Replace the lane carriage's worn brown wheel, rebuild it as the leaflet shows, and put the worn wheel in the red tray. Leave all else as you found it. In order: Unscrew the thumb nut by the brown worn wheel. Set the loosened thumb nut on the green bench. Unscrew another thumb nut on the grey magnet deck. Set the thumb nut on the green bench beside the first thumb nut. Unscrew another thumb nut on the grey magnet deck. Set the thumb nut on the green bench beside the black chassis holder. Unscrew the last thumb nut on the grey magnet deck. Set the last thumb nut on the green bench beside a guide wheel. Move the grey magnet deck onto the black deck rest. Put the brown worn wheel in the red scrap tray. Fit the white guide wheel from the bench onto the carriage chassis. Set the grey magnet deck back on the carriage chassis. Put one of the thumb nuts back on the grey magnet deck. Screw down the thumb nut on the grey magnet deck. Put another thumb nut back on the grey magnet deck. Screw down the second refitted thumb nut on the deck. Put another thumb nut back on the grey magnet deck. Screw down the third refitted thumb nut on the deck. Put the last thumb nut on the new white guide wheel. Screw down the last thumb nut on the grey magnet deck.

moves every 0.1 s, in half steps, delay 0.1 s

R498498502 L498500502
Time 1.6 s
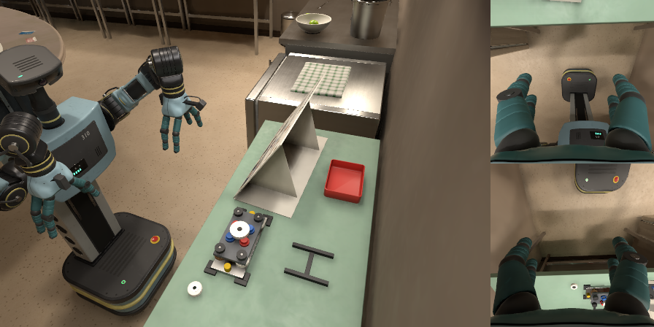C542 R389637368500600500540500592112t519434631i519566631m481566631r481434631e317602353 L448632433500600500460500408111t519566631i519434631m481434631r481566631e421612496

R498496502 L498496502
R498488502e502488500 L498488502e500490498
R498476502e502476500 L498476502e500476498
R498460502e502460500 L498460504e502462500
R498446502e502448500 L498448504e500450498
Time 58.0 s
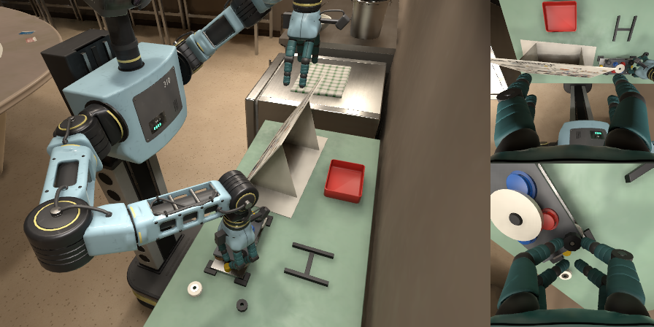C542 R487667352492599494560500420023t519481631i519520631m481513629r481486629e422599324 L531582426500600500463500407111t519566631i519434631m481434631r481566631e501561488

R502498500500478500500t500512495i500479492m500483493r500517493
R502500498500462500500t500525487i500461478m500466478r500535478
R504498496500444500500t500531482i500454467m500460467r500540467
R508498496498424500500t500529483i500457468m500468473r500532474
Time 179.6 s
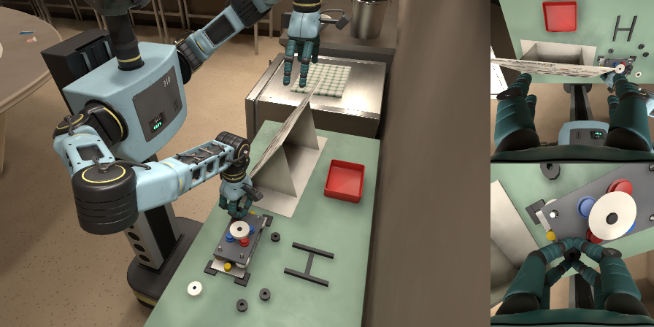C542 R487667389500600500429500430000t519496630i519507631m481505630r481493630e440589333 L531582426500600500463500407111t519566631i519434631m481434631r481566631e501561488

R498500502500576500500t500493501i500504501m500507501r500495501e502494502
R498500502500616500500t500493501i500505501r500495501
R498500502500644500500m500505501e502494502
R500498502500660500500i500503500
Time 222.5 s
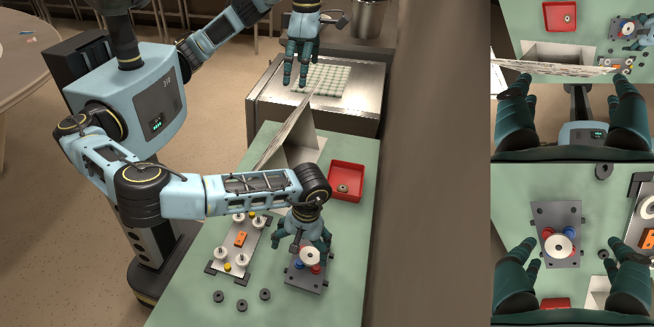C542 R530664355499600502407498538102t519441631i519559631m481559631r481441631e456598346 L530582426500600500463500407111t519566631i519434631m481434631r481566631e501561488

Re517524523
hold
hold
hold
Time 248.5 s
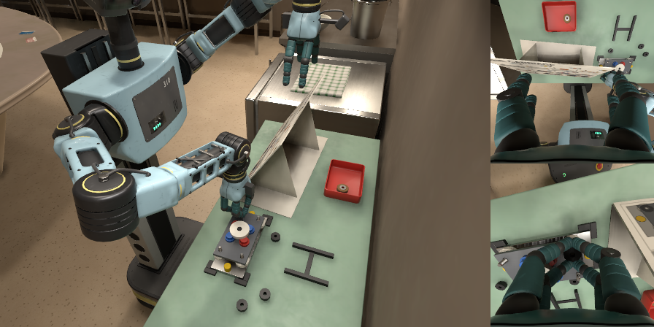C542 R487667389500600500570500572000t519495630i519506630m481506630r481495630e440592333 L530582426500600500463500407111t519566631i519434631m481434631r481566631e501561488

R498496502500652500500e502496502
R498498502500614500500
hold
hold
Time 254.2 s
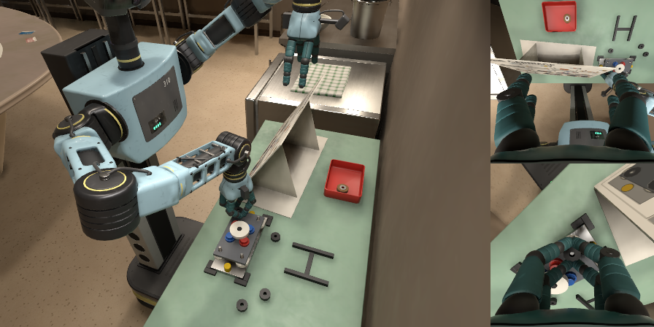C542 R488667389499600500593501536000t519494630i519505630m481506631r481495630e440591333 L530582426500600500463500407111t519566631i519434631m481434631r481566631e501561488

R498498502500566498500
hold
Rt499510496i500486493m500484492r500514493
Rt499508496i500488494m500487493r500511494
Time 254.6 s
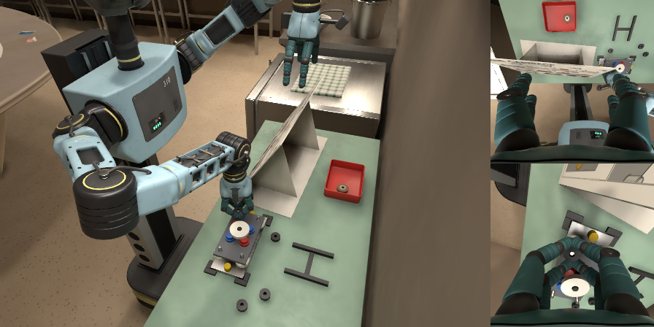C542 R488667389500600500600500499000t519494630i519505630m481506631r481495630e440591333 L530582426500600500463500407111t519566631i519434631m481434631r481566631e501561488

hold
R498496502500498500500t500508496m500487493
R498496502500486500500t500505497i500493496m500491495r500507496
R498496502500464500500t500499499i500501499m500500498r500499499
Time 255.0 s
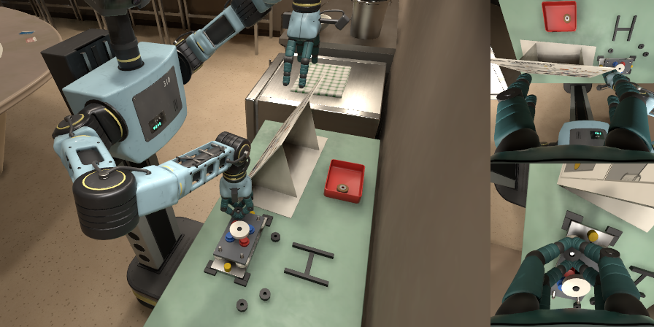C542 R488667389500600500600500499000t519494630i519505630m481506631r481495630e440591333 L530582426500600500463500407111t519566631i519434631m481434631r481566631e501561488

R498498502500426500500t500494501i500506501m500505500r500494501
R498498502500388500500i500506501m500506501r500494501e502498502
R498498502500360500500r500495501
R498498500500346500500m500504501
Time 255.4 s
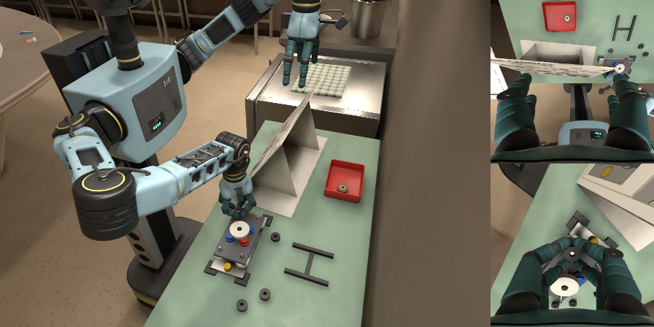C542 R487667389500600500589500546006t519489631i519511631m481511631r481489631e439591333 L530582426500600500463500407111t519566631i519434631m481434631r481566631e501561488

R500498500500342500500
R498500500500340500500m500501500e502500502
R498500502498340500500
R498500502498340500500
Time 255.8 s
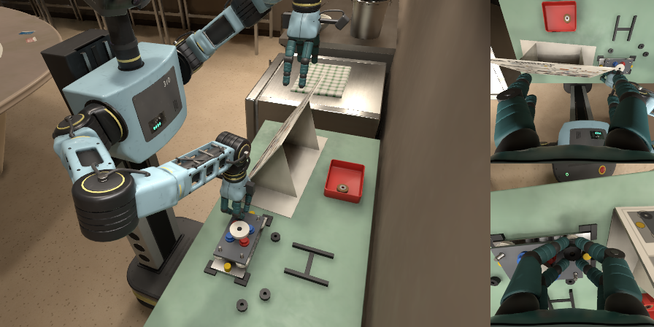C542 R487667389500600500525500597008t519488631i519512631m481513631r481488631e439592333 L530582426500600500463500407111t519566631i519434631m481434631r481566631e501561488

R498498502500340500500
R498498502500340500500e502504500
R500498500500340500500
R500500502500338498500
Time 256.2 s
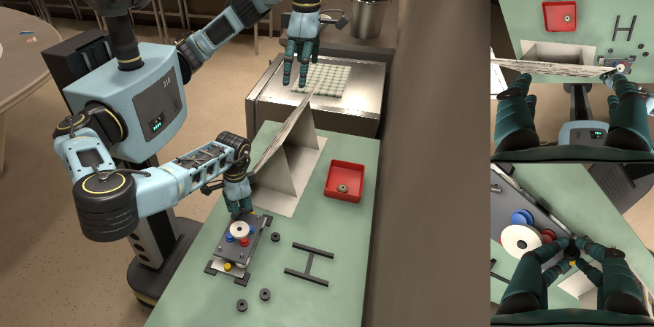C542 R487666389500600500444500583008t519488631i519512631m481513631r481488631e439592333 L530582426500600500463500407111t519566631i519434631m481434631r481566631e501561488

R500500502500338498500e502500502
R498500502500338500500
R498498502500340500500
R498498500500340500500e500500500
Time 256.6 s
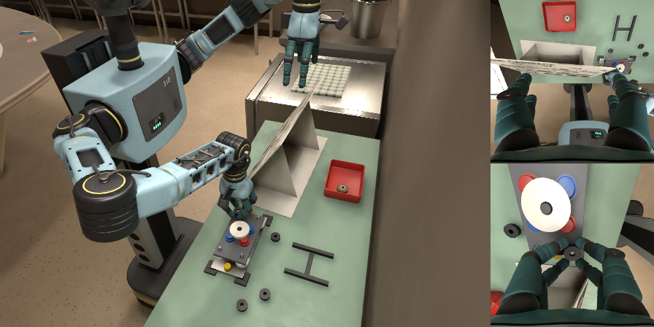C542 R488667389500600500401500512008t519488631i519512631m481513631r481488631e440593333 L530582426500600500463500407111t519566631i519434631m481434631r481566631e501561488

R498498500500340498500
R498500500500348498500
R498498502500386498500
R498500502500432500500
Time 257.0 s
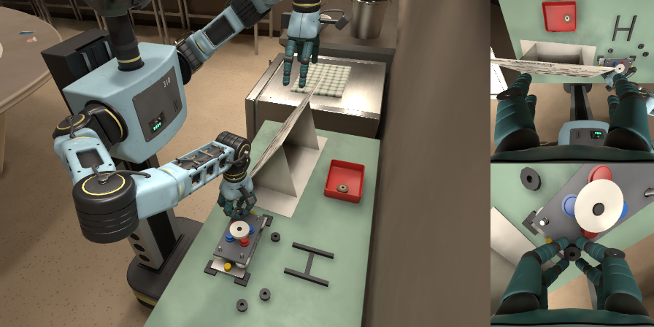C542 R488666389500600500422500438008t519488631i519512631m481513631r481488631e439593332 L530582426500600500463500407111t519566631i519434631m481434631r481566631e501561488

hold
hold
hold
hold
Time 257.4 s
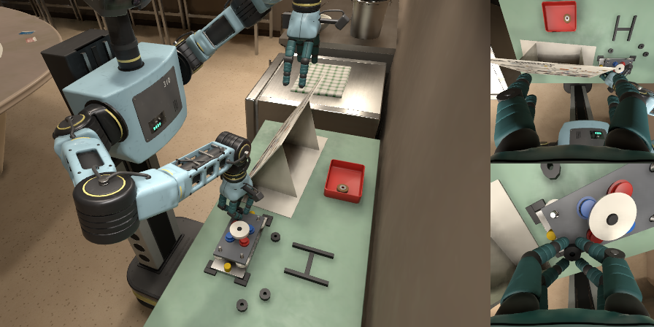C542 R488667389500600500431500428008t519488631i519512631m481513631r481488631e439594332 L530582426500600500463500407111t519566631i519434631m481434631r481566631e501561488

R498498502500506500500t500506500i500495500m500495500r500505500
R498498502500514500500
R498498502500526500500t500506500i500495500m500495500r500505500
R498498502500542500500t500504500i500495500m500495500r500505500e502494502
R498498502498578500500t500503498i500496498m500497498r500503498
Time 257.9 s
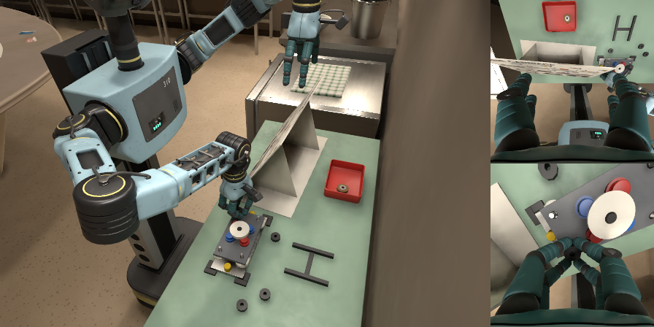C542 R488667389500600500425500434000t519493632i519508632m481508631r481492631e439594332 L530582426500600500463500407111t519566631i519434631m481434631r481566631e501561488

R498500502498612500500t500506496i500491495m500492496r500508496
R498500502500638500500t500510495i500486493m500487493r500512494e502494502
R498498502500650500500t500511494i500484491m500485492r500515492
R498498502500656500500t500512494i500483491m500483491r500515492
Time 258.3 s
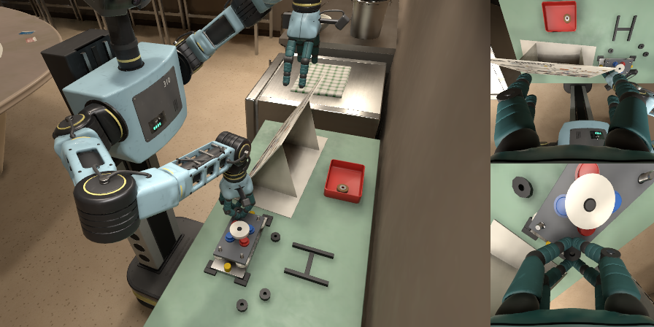C542 R488667389500600500401500484000t519494631i519506630m481507630r481495630e439593333 L530582426500600500463500407111t519566631i519434631m481434631r481566631e501561488

R498498502500658500500i500483490m500483491r500516491
R498498502500658500500e502498502
R498498502500660500500t499512494i500483491
R498498502500660500500
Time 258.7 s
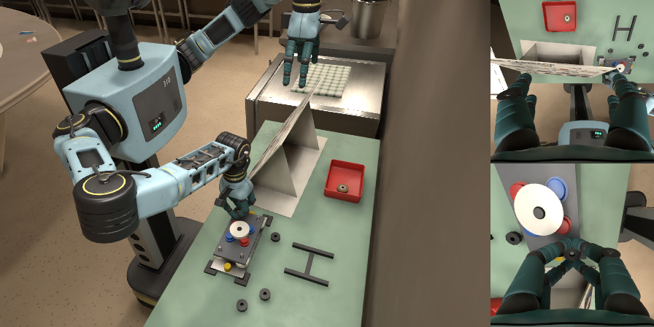C542 R487667389500600500422500562000t519495630i519505630m481506630r481495630e439593333 L530582426500600500463500407111t519566631i519434631m481434631r481566631e501561488

R498496502500660500500e502496502
R500496502500658500500
R500496502500658500500
R498498502500658500500e502496502
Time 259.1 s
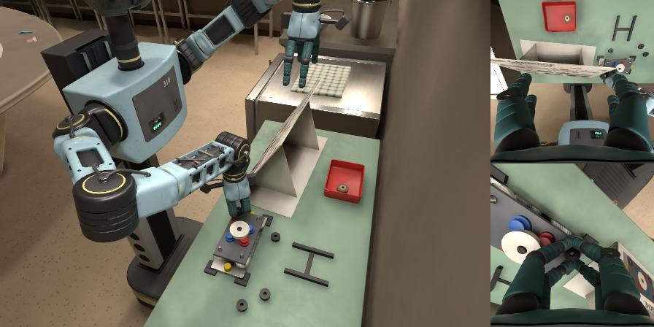C542 R487667389500600500494500600000t519495630i519506630m481506630r481495630e440592333 L530582426500600500463500407111t519566631i519434631m481434631r481566631e501561488

R498498502500658500500
R498498502500660500500
R498496500500660500500e502496502
R498496500500660500500
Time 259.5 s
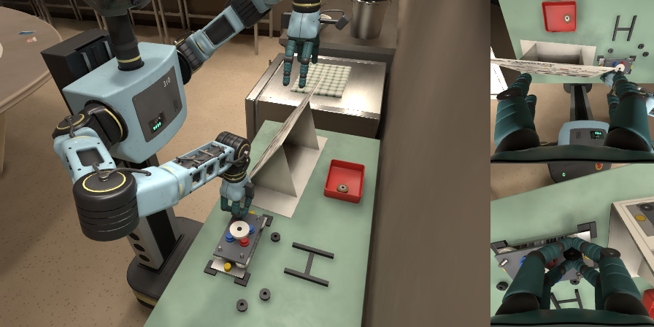C542 R488667389500600500570500571000t519495630i519506630m481506630r481495630e440592333 L530582426500600500463500407111t519566631i519434631m481434631r481566631e501561488

R498496502500650500500
R498498502500612500500e500496500
hold
hold
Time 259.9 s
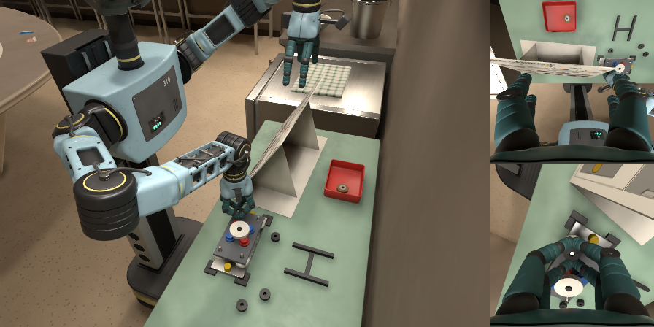C542 R488667389500600500600500506000t519495630i519506630m481506630r481495630e440591333 L530582426500600500463500407111t519566631i519434631m481434631r481566631e501561488

Rt500510496i500486493m500486493r500513494
Rt500508496i500489494m500489494r500510495
hold
hold
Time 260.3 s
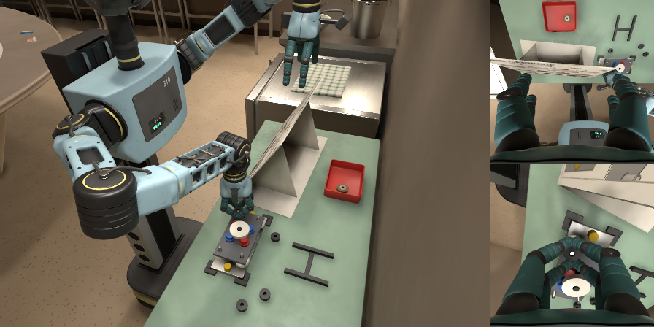C542 R487667389500600500600500498000t519495630i519506630m481507630r481495630e440591333 L530582426500600500463500407111t519566631i519434631m481434631r481566631e501561488

R498496502500486500500t499505497i500492496m500492496r500506496
R498496502500464500500t499498499i500500499m500499499r500499499
R498496502500426500500t499494501i500505501m500505501r500493501
R498498502500388500500t500494501i500506501e500498500
R498498502500360500500m500505501r500495501
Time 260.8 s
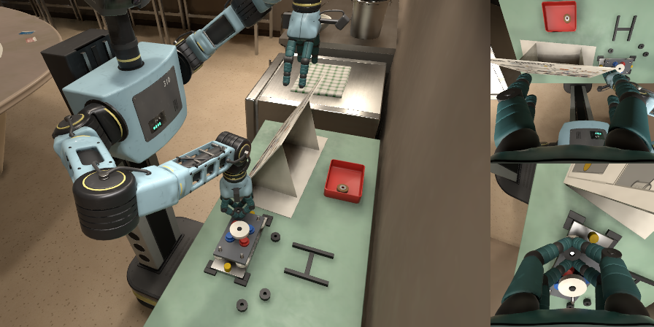C542 R487666389500600500598500520001t518491630i519508630m481509630r481491630e440592333 L530582426500600500463500407111t519566631i519434631m481434631r481566631e501561488

R500500500500346500500
R500500502500342500500i500501500
R500500500500340500500e502504500
R498500500500340500500
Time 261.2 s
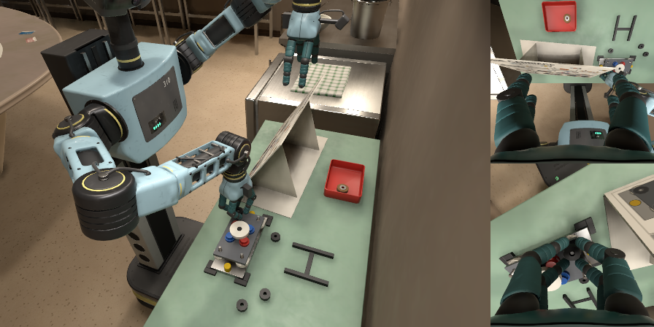C542 R488667389500600500554500584008t519488631i519512631m481512631r481488631e440592333 L530582426500600500463500407111t519566631i519434631m481434631r481566631e501561488

R498498502500340498500
R498498502500340498500e500500500
R498498502500340500500
R498498502498340500500
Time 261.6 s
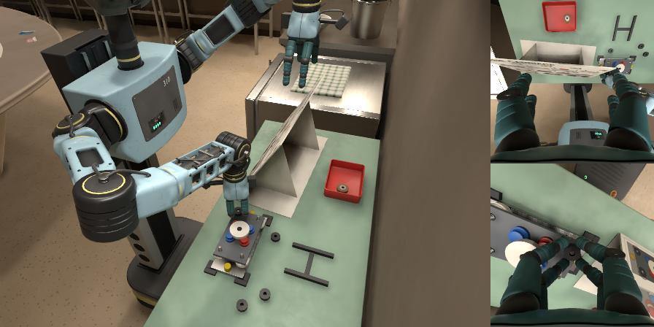C542 R488667389500600500473500596008t519488631i519512631m481512631r481488631e439592332 L530582426500600500463500407111t519566631i519434631m481434631r481566631e501561488

R498498502498338500500e502502500
R498500502500338500500
R498500502500338500500e500498500
R498500500500340500500
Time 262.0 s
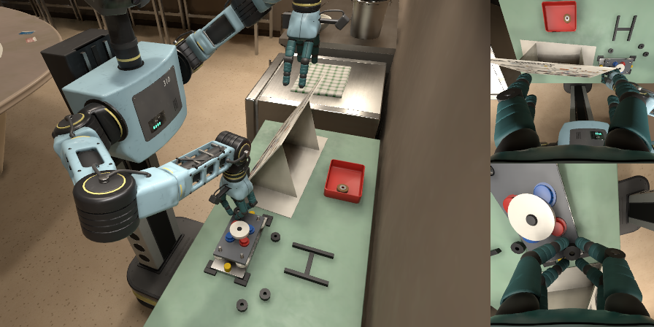C542 R487666389500600500410500543008t519488631i519512631m481512631r481488631e440593332 L530582426500600500463500407111t519566631i519434631m481434631r481566631e501561488

R500498500500340498500
R498498502500340500500e500500500
R498498502500348500500
R498500502500386500500
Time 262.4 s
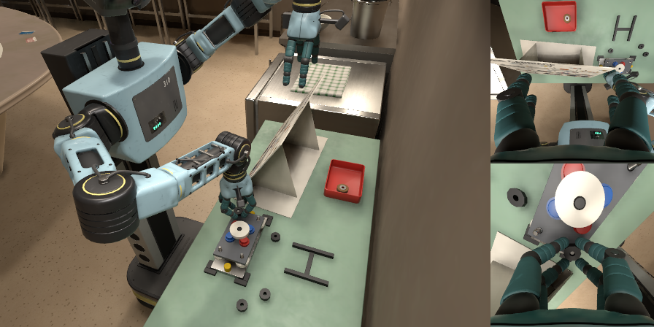C542 R488666389500600500408500461008t519488631i519512631m481512631r481488631e439593333 L530582426500600500463500407111t519566631i519434631m481434631r481566631e501561488

hold
hold
hold
R498498500500496500500
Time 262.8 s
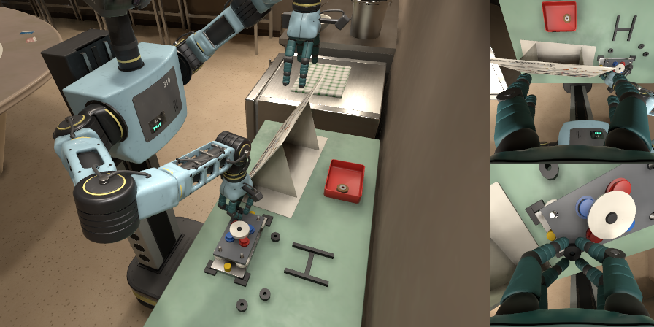C542 R488667389500600500430500429008t519488631i519512631m481512631r481488631e439593332 L530582426500600500463500407111t519566631i519434631m481434631r481566631e501561488

hold
hold
hold
R498500502500506498500t500505500i500495500m500495500r500504500
R498500502500514498500
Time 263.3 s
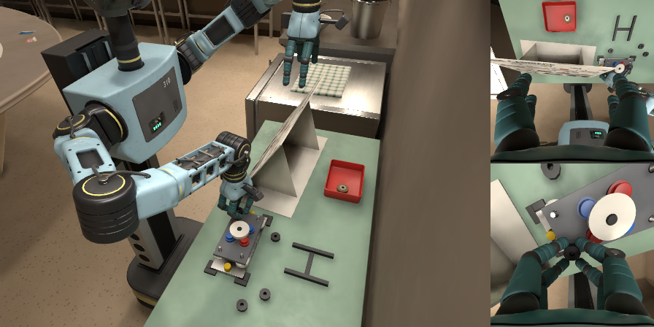C542 R487666389500600500431500428008t519488631i519512631m481512631r481488631e439593332 L530582426500600500463500407111t519566631i519434631m481434631r481566631e501562488

R498500502500526500500t500505500m500495500r500504500
R498498502500544500500t500505500i500495500m500495500r500504500
R498498502500578500500t500501500m500496500r500505500e504494504
R498500502500612500500t500502499i500498499m500498499r500501500
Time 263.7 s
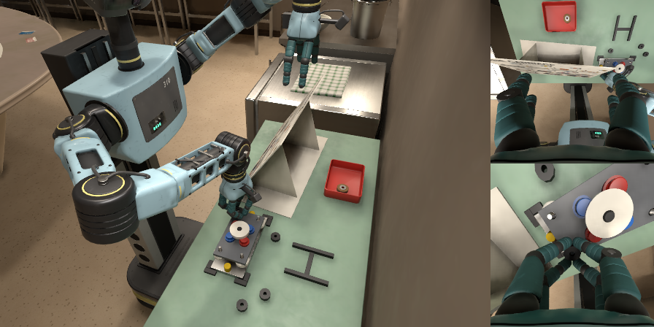C542 R488666389500600500421500439000t519493632i519508632m481508632r481492631e439593332 L530582426500600500463500407111t519566631i519434631m481434631r481566631e501561488

R498500502500638500500t500506497i500492496m500491496r500507497
R500500502500650500500t500511495i500485492m500484492r500514493
R500500502500656500500t500514493i500481489m500480489r500518490e504498502
R500498502500658500500r500517490
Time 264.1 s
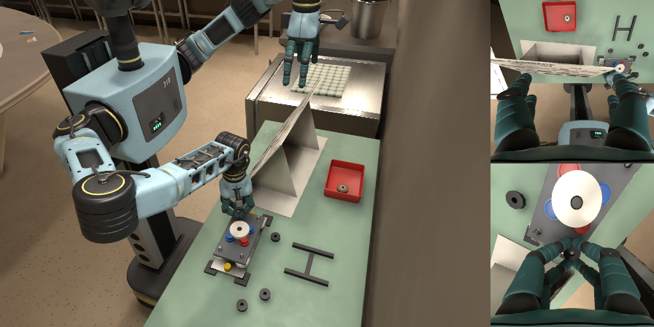C542 R487667389500600500400500505000t519494631i519506631m481506631r481494630e439593332 L530582426500600500463500407111t519566631i519434631m481434631r481566631e501561488

R498498502500658500500i500482490
R498498502500658500500e502496502
R498498500500658500500
R498498500500660500500
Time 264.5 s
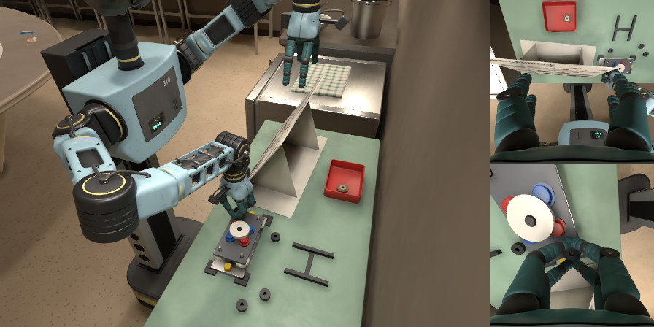C542 R487667389500600500436500577000t519494631i519505630m481506631r481495630e439593333 L530582426500600500463500407111t519566631i519434631m481434631r481566631e501561488

R498498502500660500500e502494502
R498498502500660500500
R498498502500658500500
R498498500502658500500e502500502
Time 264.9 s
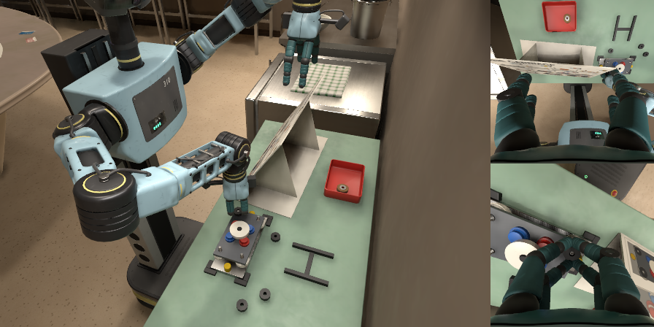C542 R488667389500600500515500599000t519494631i519505630m481506631r481495630e440592333 L530582426500600500463500407111t519566631i519434631m481434631r481566631e501561488

R498498502502658500500
R498498502500660500500e502494502
R498498502500660500500
R498498502500652500500
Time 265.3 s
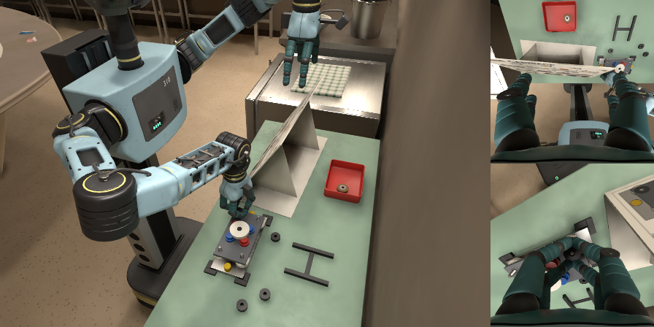C542 R488667389500600500584500555000t519494631i519505630m481506631r481495630e440592333 L530582426500600500463500407111t519566631i519434631m481434631r481566631e501561488

R498498502500612500500
R498498502500566500500
hold
Rt499511495i500485492m500484492r500514493
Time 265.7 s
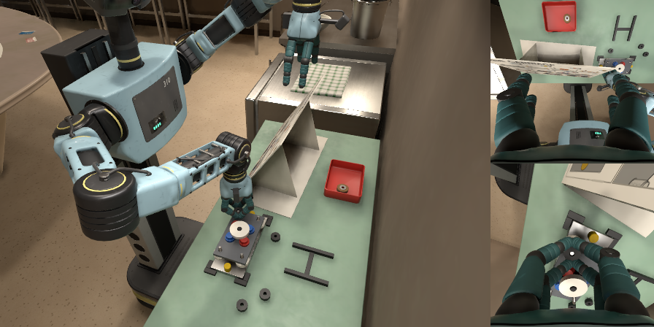C542 R488667389500600500600500500000t519494631i519505630m481506631r481495630e440592333 L530582426500600500463500407111t519566631i519434631m481434631r481566631e501561488

Rt499509496i500488494m500487494r500511495
hold
R498498502500498498500t500509496
R498498502500484498500t500505497i500492496m500491495r500507496
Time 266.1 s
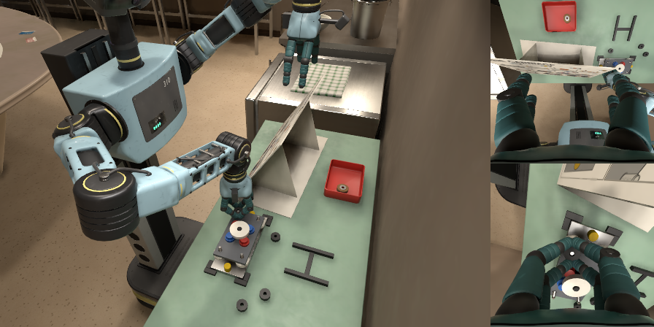C542 R488667389500600500600500498000t519494631i519505630m481506631r481494630e440592333 L530582426500600500463500407111t519566631i519434631m481434631r481566631e501561488

R498498502500464500500t500499499i500500499m500500498r500499499e502496502
R498498502500426500500t500494500i500506501m500506500r500494501
R498498502500388500500i500506501r500494501
R498500502500360500500m500505501e502504500
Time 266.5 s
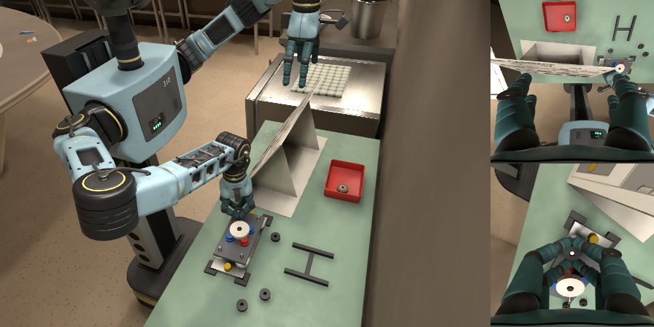C542 R487667389500600500596500528003t519490631i519509631m481509631r481490631e439592333 L530582426500600500463500407111t519566631i519434631m481434631r481566631e501561488

R498500500500348500500i500503500
R500500500498342500500m500502500e502502500
R500498500498340500500m500501500
R500498502498340500500e502502500
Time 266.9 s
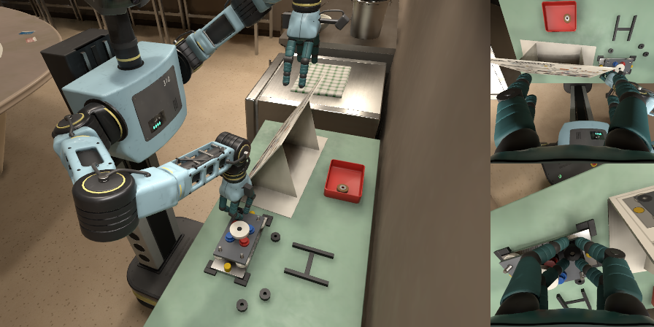C542 R488667389500600500545500589008t519488631i519512631m481512631r481488631e439592333 L530582426500600500463500407111t519566631i519434631m481434631r481566631e501561488

R498498502500340500500
R498500502500340500500e502498502
R498500502500340500500
R498500502500338500500
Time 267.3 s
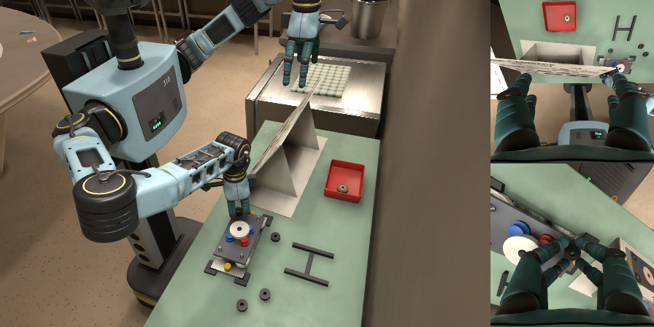C542 R488667389500600500463500593008t519488631i519512631m481512631r481488631e439592333 L530582426500600500463500407111t519566631i519434631m481434631r481566631e501561488

R498498502500338500500e502498502
R498498502500338500500
R498498502500340498500
R498498502500340498500
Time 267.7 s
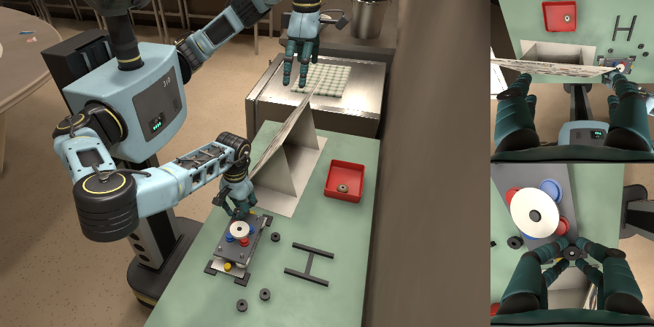C542 R487667389500600500406500533008t519488631i519512631m481512631r481488631e439593333 L530582426500600500463500407111t519566631i519434631m481434631r481566631e501561488

R498500500500340498500e500502500
R498500500498340500500
R498500500498348500500
R500498502498386500500
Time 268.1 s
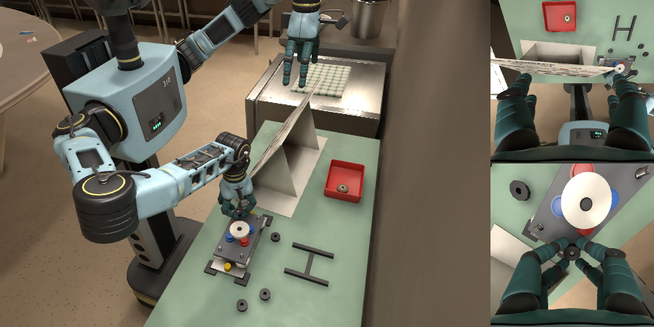C542 R487667389500600500412500452008t519488631i519512631m481512631r481488631e439593332 L530582426500600500463500407111t519566631i519434631m481434631r481566631e501561488

R500498502500432500500
hold
hold
hold
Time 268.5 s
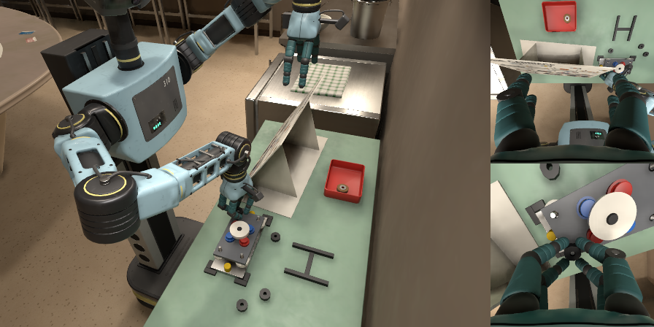C542 R488667389500600500430500428008t519488631i519512631m481512631r481488631e440594332 L530582426500600500463500407111t519566631i519434631m481434631r481566631e501561488

hold
R498500502500506498500t500504500i500495500m500495500r500505500
R498500502500514498500
R498500502500526500500t500504500m500495500r500505500
R498498500500542500500t500505500i500495500m500495500r500505500e502496502
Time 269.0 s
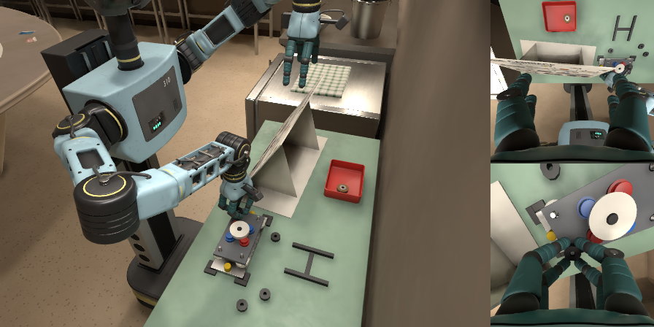C542 R488667389500600500428500431002t519491631i519509631m481509631r481491631e439594332 L530582426500600500463500407111t519566631i519434631m481434631r481566631e501561488

R498498500500576500500t500502500i500496499m500497499r500504499
R498498502500612500500t500505497i500491495m500491495r500509495
R498500502500638500500t500508495i500486492m500485492r500514492e502496502
R498500502500652500500t500510494i500485491m500484491r500515491
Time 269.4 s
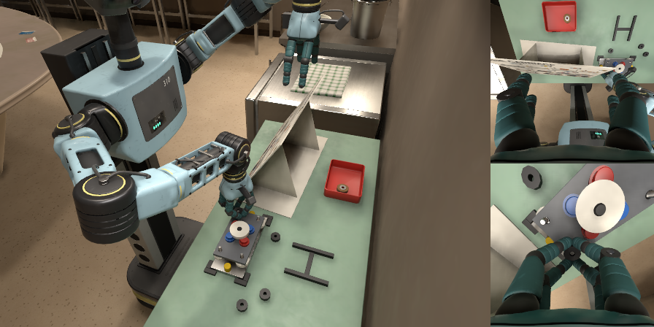C542 R487667389500600500406500465000t519493631i519506630m481507631r481494631e439593332 L530582426500600500463500407111t519566631i519434631m481434631r481566631e501561488

R500498502500656500500t500511495i500484491m500482491r500517491
R498498502500658500500i500483491m500482490e502496502
R500498502500658500500
R498498502500658500500t499511495
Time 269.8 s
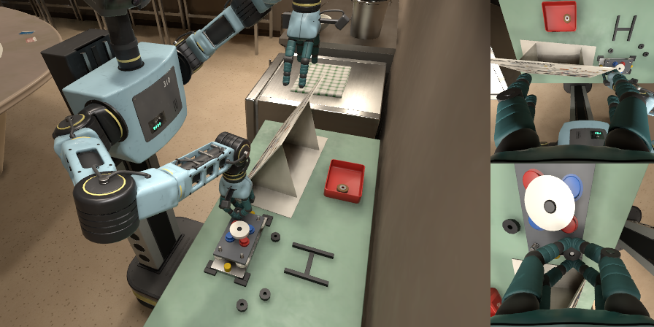C542 R487667389500600500411500545000t519494630i519505630m481506630r481495630e439593333 L530582426500600500463500407111t519566631i519434631m481434631r481566631e501561488

R500498502500660500500e504498502
R498498500500660500500
R498498500500660500500e502494502
R498498502500658500500
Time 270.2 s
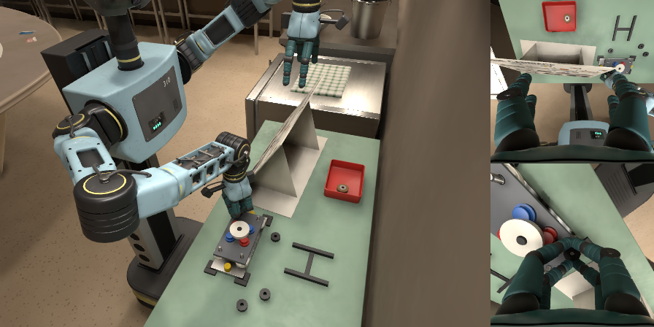C542 R487667389500600500474500597000t519494630i519505630m481506630r481495630e440593333 L530582426500600500463500407111t519566631i519434631m481434631r481566631e501561488

R498496502500658500500
R498496500500658500500e500498500
R498498500502658498500
R498498502500660498500e500496500
